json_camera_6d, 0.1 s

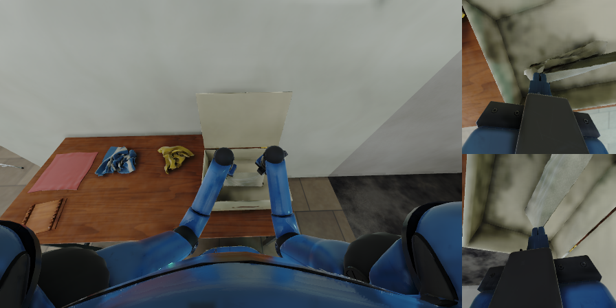R 162 91 792, -1 39 92, -67 -69 28, 1. L -26 97 788, 0 38 92, 92 36 -15, 2. Base. Camera 874, 0 -60 -80
{"right": {"position": [0.162, 0.091, 0.792], "rotation": [-0.745, 0.612, -0.265, -0.667, -0.690, 0.282], "gripper": 0.001}, "left": {"position": [-0.026, 0.097, 0.788], "rotation": [0.391, -0.850, 0.354, 0.920, 0.362, -0.147], "gripper": 0.002}, "base": [0.000, 0.000, 0.000]}

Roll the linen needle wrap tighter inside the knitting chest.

{"right": {"position": [0.162, 0.091, 0.792], "rotation": [-0.745, 0.612, -0.265, -0.667, -0.690, 0.282], "gripper": 0.000}, "left": {"position": [-0.026, 0.097, 0.788], "rotation": [0.390, -0.850, 0.354, 0.921, 0.362, -0.147], "gripper": 0.001}, "base": [0.000, 0.000, 0.000]}
